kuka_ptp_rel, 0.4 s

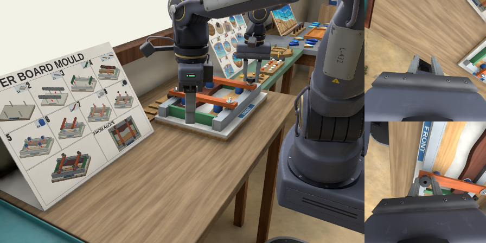R joints 22 17 31 119 -36 55 -78, 373 -215 109, 0 0 -100, 94 33 0, 29. L joints -75 -12 -71 116 -33 73 44, 330 298 192, 0 0 -100, 48 -88 0, 31. Torso joints 450. Base. Camera 5 892 515, 45 -77 -45, -86 -50 0

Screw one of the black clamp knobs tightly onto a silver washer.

R: PTP_REL {A1 -6.44, A2 -0.81, A3 -7.72, A4 -0.16, A5 2.42, A6 -1.34, A7 42.68}
R: GRIP(0.0)
L: PTP_REL {A1 -0.07, A2 0.08, A3 -0.12, A4 -0.02, A5 0.06, A6 -0.04, A7 -0.06}
